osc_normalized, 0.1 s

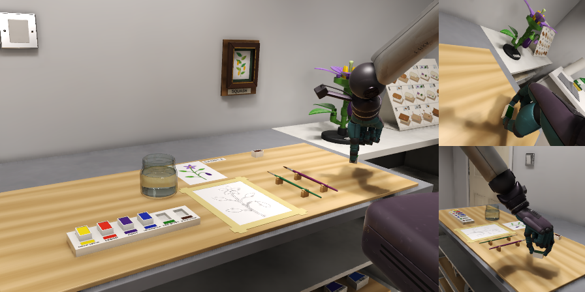R 571 -70 64, 4 -2 -100, 80 -60 5, 14, tips 15 27 124, 15 67 125, 6 44 64, -10 41 58, -21 41 52. Base. Camera -306 469 359, 94 -20 -28, -19 -98 4

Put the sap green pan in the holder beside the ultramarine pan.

[-0.054, 0.133, 0.005, 0.000, 0.000, 0.066, 1.00, 0.000, 0.000, 0.000, 0.000, 0.000, 0.000, 0.000, 0.000, 0.000, 0.000, 0.000, 0.000, 0.000, 0.000, 0.000, 0.000, 0.000, 0.000]
